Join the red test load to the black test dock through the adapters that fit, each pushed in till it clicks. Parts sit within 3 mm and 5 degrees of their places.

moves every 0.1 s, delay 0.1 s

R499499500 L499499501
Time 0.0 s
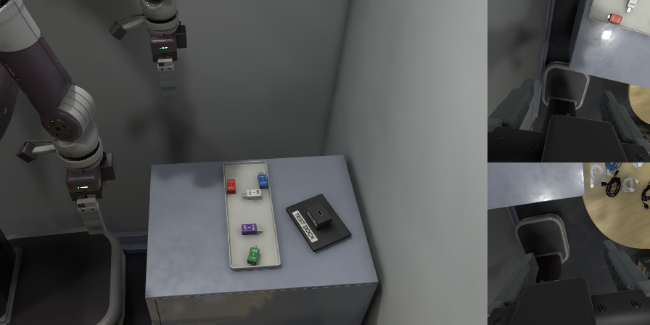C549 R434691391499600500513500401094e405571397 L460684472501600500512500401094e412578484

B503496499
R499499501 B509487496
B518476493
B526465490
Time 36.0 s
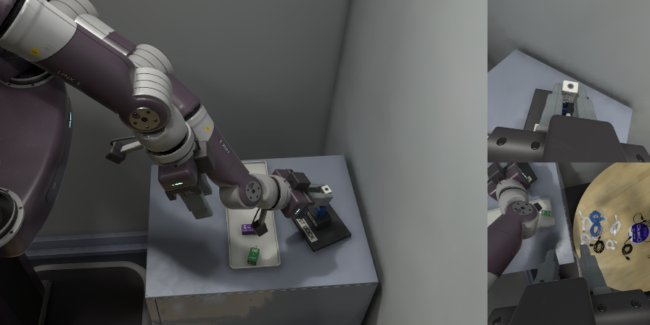C549 R483669376526597502507500400033e414569372 L545721423578550537543500410019e456645426

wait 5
L499499501
hold
hold
L497502502
L496504503499501500500
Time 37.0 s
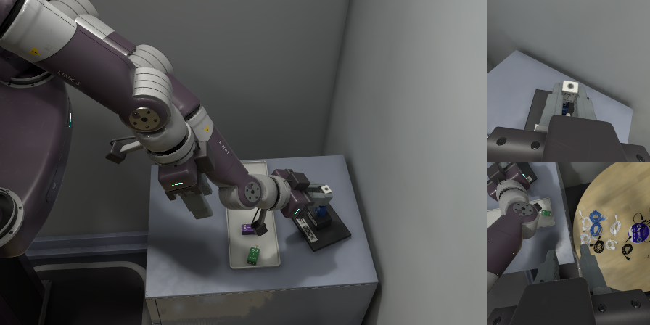C549 R483669376526597502507500400033e414569372 L544721423578550537543500410019e455645426

L497503503
L498502502
hold
hold
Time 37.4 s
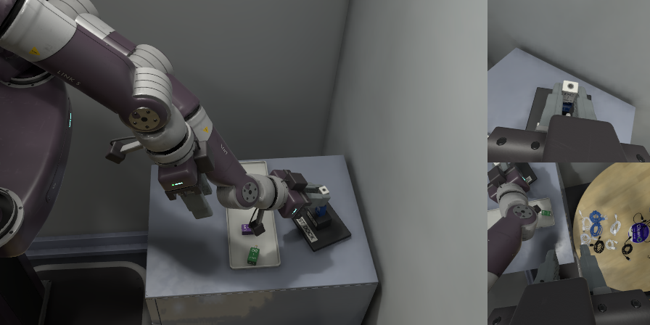C549 R483669376526597502507500400033e414569372 L544723423578551536542500409019e455645427

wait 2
L499499500500499501500
L499500500
L499501500500499500500
L499502501
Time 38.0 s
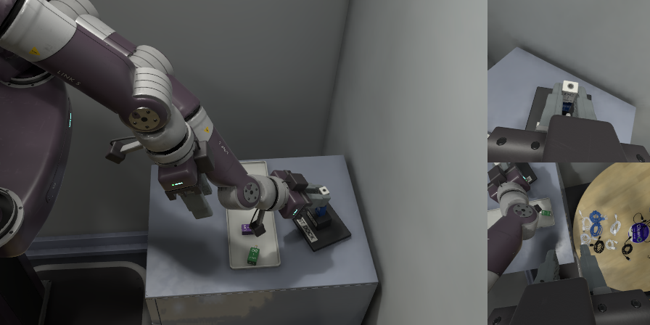C549 R483669376526597502507500400033e414569372 L544723423577551537543500410019e456646427

L499502501
L499502501
hold
hold
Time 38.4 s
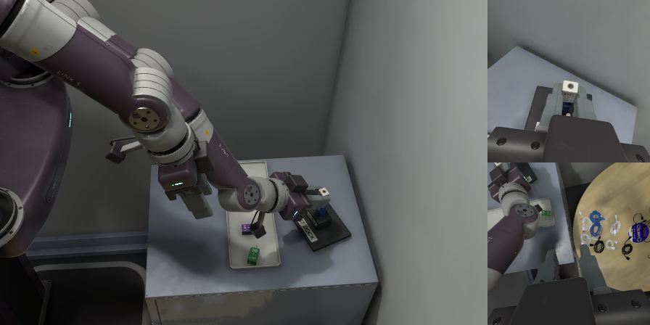C549 R483669376526597502507500400033e414569372 L544724423578551538544500410019e456647427

L499503500499500501500
L499506500
L498507500499501501500
L498508500
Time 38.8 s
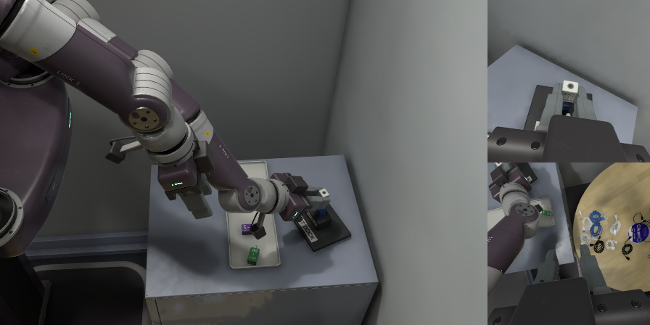C549 R483669376526597502507500400033e414569372 L544725423577551537544500410019e456648427

L498510501499500502500
L498512501
L498510501
hold
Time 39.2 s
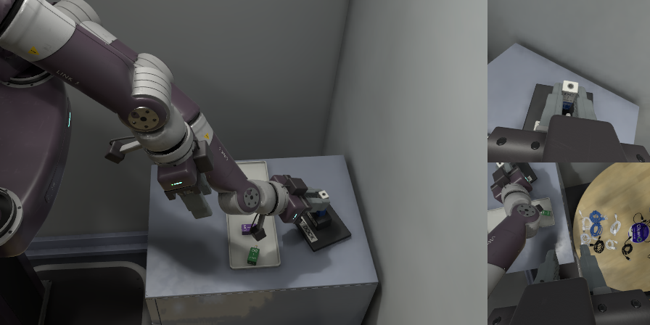C549 R483669376526596502507500400033e414569372 L544726423578550538544499410019e456650427

L498506500
L498503500499501502500
L498500501
L498497501
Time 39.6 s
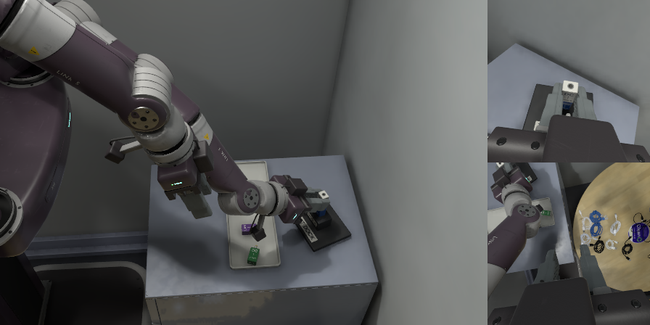C549 R483669376526597502507500400033e414570372 L544726423578551537543500410019e456649427

L498497500
L498497500
hold
hold
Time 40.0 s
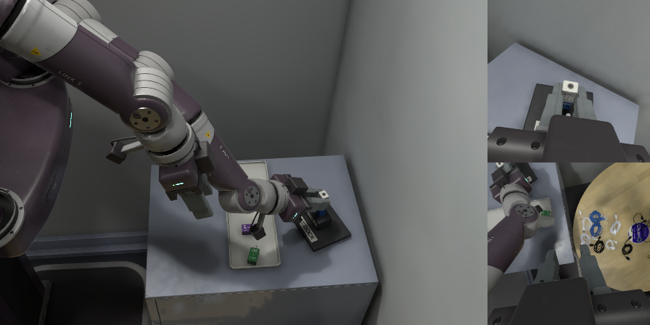C549 R483669376526597502507500400033e414569372 L544726423577552536543500410019e456648427

L499499501
hold
hold
hold
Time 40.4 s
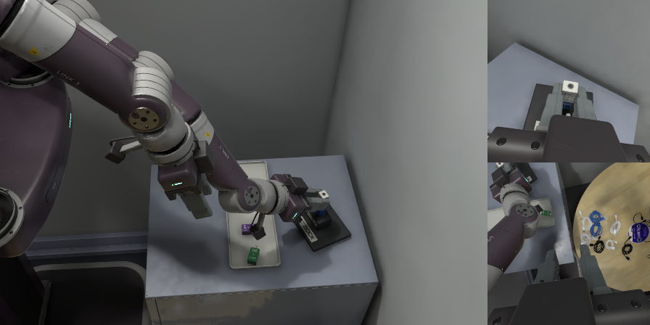C549 R483669376526597502507500400033e414569372 L544726423577552536543499410019e456648427

L498499501500500500514
L498499501500500500513
hold
L499498500
L499498500
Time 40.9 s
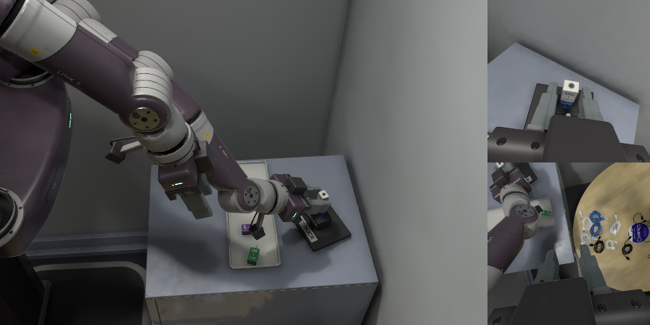C549 R483669376526597502507500400033e414569372 L544726423577552536543499410032e456648427

L492492497
L483484493500500502500
L473475491499501504500
L466470492498502507500
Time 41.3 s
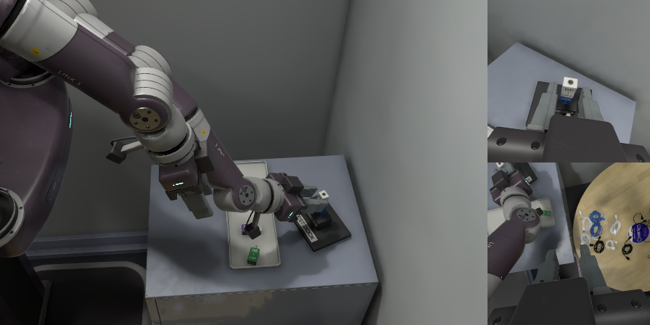C549 R483669376526597502507500400033e414569372 L539722421577553536542500409032e453638425

R500504503502504501500 L464467498498502509500
R503510505503508503500 L464467507498502509500
R506516507504511504500 L466469516498502509500
R507520509506515504500 L468470523498502510500
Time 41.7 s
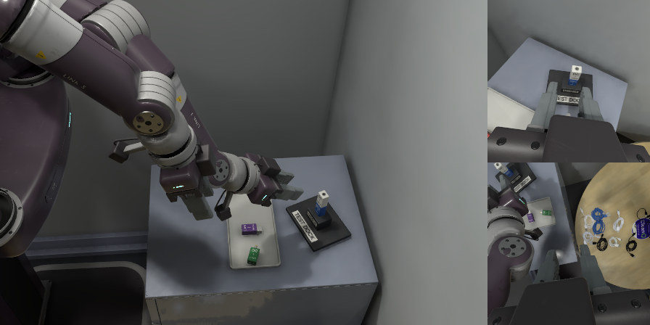C549 R484673377523597503499503400033e420571373 L523708421571563530538502407032e445615429

R507522510507517505500 L469471528498502510500
R507522509506516505500 L470471532498502509500
R507522509506516504500 L472472534498502509500
R507522509507516504500 L473474534498502509500
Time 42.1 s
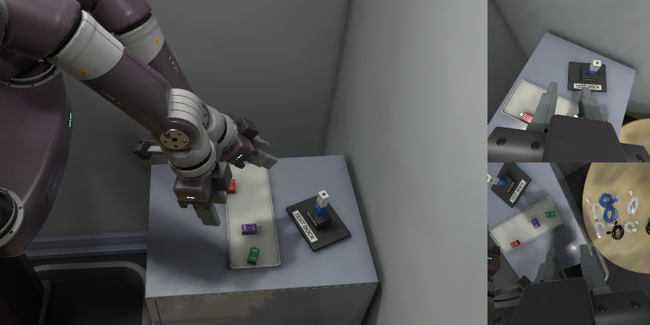C549 R488683381516598507474511404033e431576374 L511695434564573525533503406032e436596441

R507522509507516505500 L474475535498502509500
R507522509507517505500 L474475536498502510500
R508522509507517505500 L475475536498502510500
R508522509507516504500 L475475537498502509500
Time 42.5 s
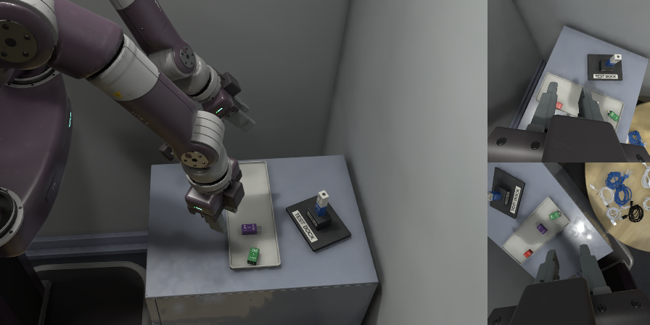C549 R491693385511598513450517415033e441583374 L500684449554582520528505404032e427581453

R507522508507516504500 L475475537498502509500
R507522508507517505496 L476476537498502509500
R507522508507517505500 L478478537499502509500
R507522509507516505500 L480480534499502509500
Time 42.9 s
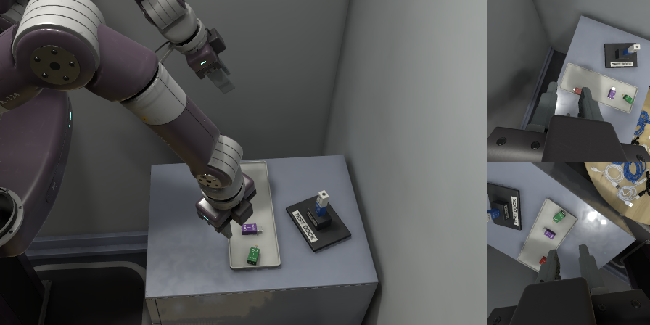C549 R495703388508598521429520433029e450592374 L489674465544589515524505403032e417570463

R507522508506516504500 L483483527498502508500
R507522508506516504500 L487486520498502507500
R507522508507516505500 L492492512
R507522507507517505500
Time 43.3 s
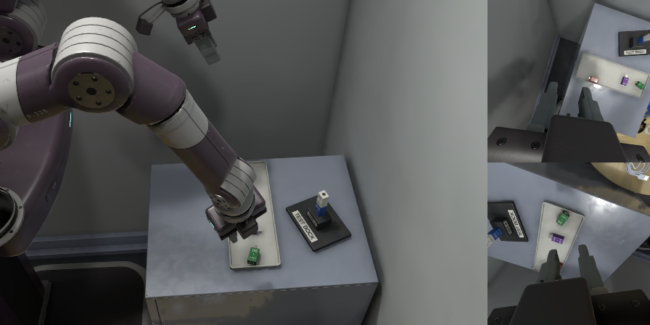C549 R498713392506596528413519454029e458601374 L483667476535593511520504402032e411568466

R507523507507517504500 L499499501
R507523507507517504500
R507522507507517505500
R507522507507516505500
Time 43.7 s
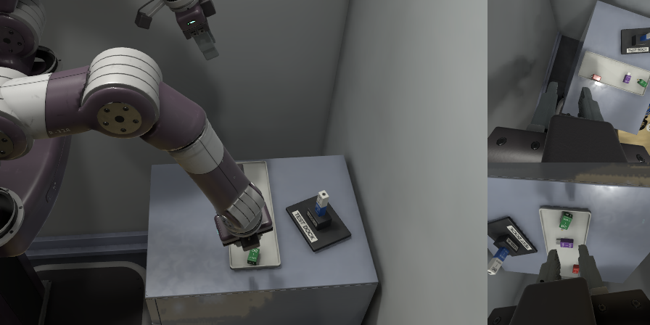C549 R502724395506593536403515480029e463611373 L483667476534593512520505402032e411568466

R507523506507516504500
R506523506507517504500
R505522506507517504500
R504520505507516505500
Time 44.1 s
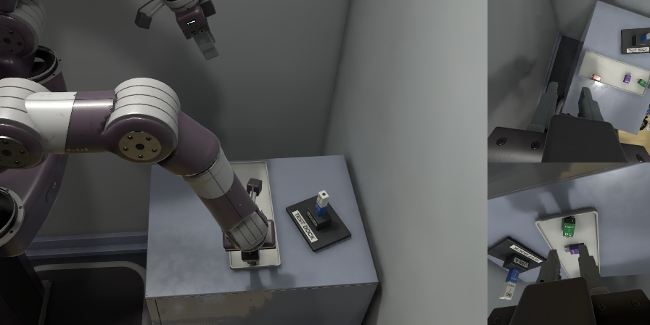C549 R505735398509590543400507505029e467622372 L483667476534593512520505402032e411568466

R503516502506514504500
R502512501504512503500
R500507500502507501500
R499502500501503500500
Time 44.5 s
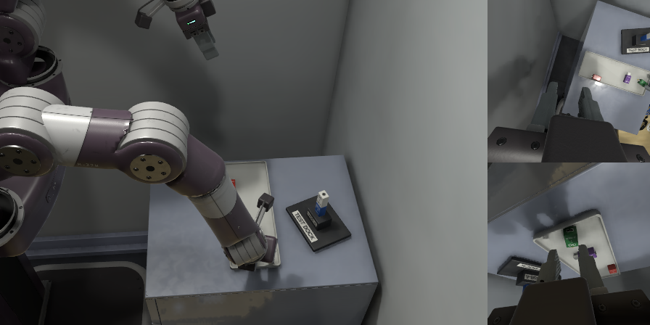C549 R506742399512587548403500525029e469628371 L483667476534593512520505402032e411568466

hold
hold
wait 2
L499499499
hold
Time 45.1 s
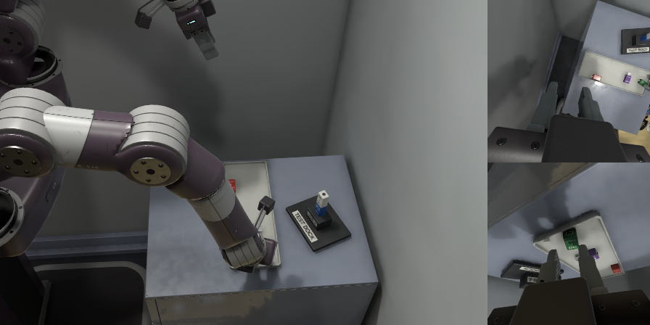C549 R506742399513587548404500526029e468628371 L483667476534593512520505402032e411568466

L499499499
hold
hold
R496502502500499500500
R494506504
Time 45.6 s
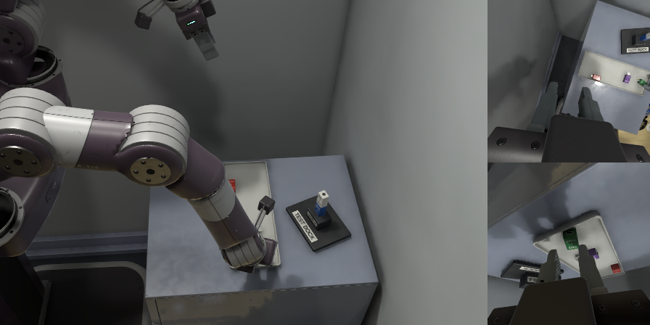C549 R506742400513587548404500526029e468629371 L483667476534593512520505402032e411568466

R496510503500499500500
R498512501
R498510500
R499507499
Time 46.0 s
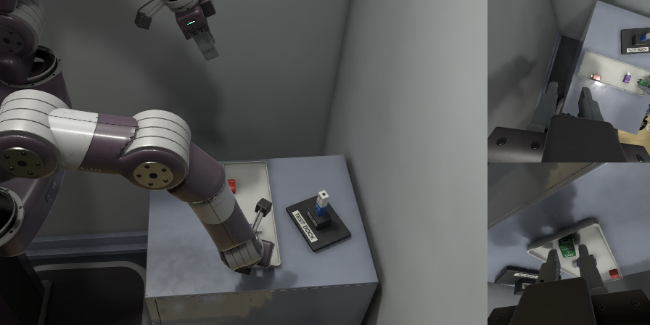C549 R504747401512587548403500525029e469633372 L483667476534593512520505402032e411568466

hold
R499500500
hold
R499499500500500500472
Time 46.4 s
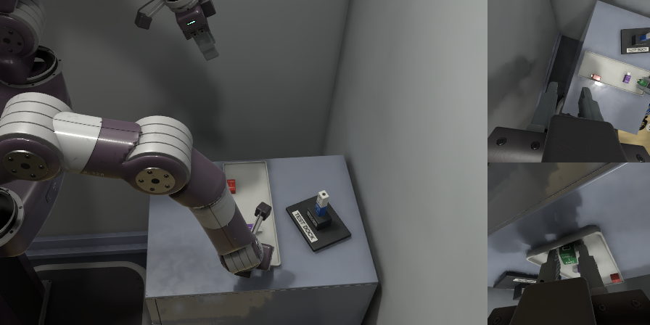C549 R504748400512587548403500525029e469634372 L483667476534593512520505402032e411568466

hold
hold
hold
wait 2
R500495500500499498500
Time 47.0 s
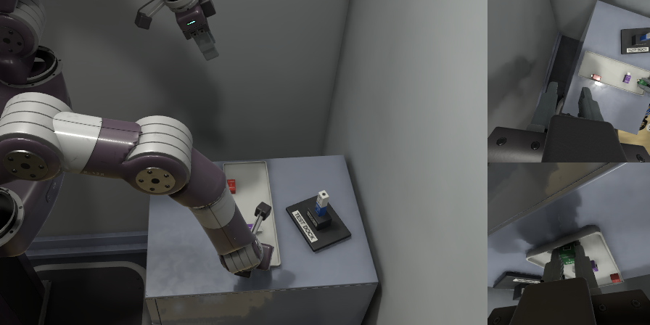C549 R504748400512587548403500525019e469634372 L483667476534593512520505402032e411568466

R500491500500496495500
R500487501499492491500
R500485501498490488500
R501484502497489486500
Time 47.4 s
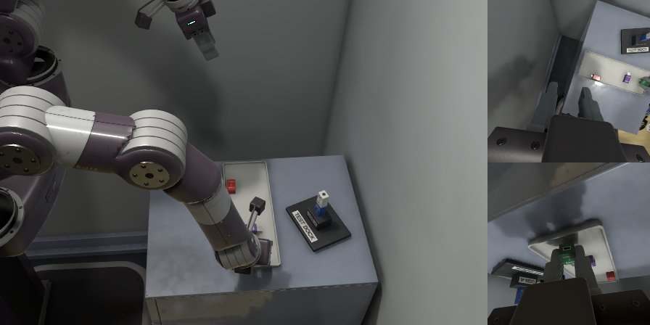C549 R505743401518586548402513515019e466630372 L483667476534593512520505402032e411568466

R503484502497488486500
R504484503497488486500
R504484503496488486500
R504484504496488486500
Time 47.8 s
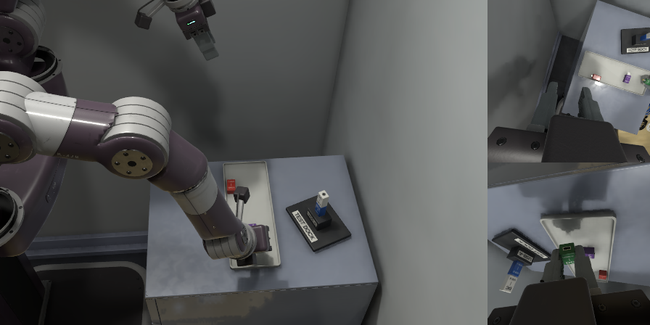C549 R507737402528583548406534496019e461625373 L483667476534593512520505402032e412568466

R505485504496488486500
R506486504495489486500
R507485505494489485500
R507486505494489486500
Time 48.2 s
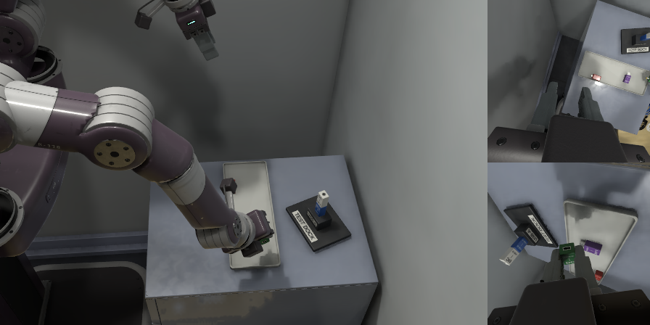C549 R510730404538580547418552476019e455623374 L483667476534593512520505402032e412568466

R507487505494489486500
R508487506494489486500
R509487506493490486500
R510488506493490486500
